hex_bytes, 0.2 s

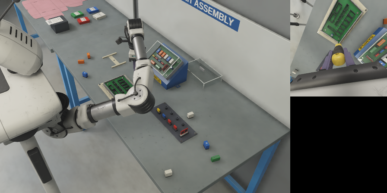R -52 843 1121, 0 100 0, 15 0 99, 31. Base. Camera 1044, -1 68 74, 100 1 0

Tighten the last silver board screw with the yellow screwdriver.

80080A81681A7FF243CD5800800800
